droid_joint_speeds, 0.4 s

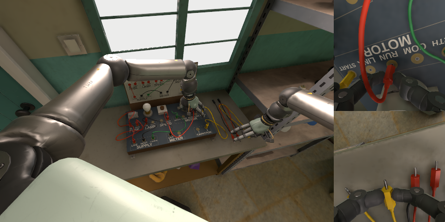R joints 86 28 -113 58 -65 17 9, 632 -255 26, -6 12 -99, -41 90 13, 8, tips 0 -15 129, 23 91 139, 0 10 130, -23 90 138. L joints 84 21 -98 75 -67 -7 62, 645 88 76, 19 -11 -98, -15 98 -14, 5, tips 0 12 143, 23 -79 145, 0 -11 146, -23 -78 145. Torso joints 781. Base. Head 22 50. Camera 129 28 683, 59 24 -77, 38 -93 0

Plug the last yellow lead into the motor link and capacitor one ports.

[0.00, -0.01, 0.00, -0.01, 0.00, 0.01, 0.00, 1.00, 0.000, 0.000, 0.000, 0.000, 0.000, 0.000, 0.000, 0.000, 0.000, 0.000, 0.000, 0.000, -0.01, 0.00, -0.01, -0.02, 0.02, 0.00, -0.02, 1.00, 0.000, 0.000, 0.000, 0.000, 0.000, 0.000, 0.000, 0.000, 0.000, 0.000, 0.000, 0.000, 0.000, 0.000, 0.000, 0.000, 0.00, 0.00]
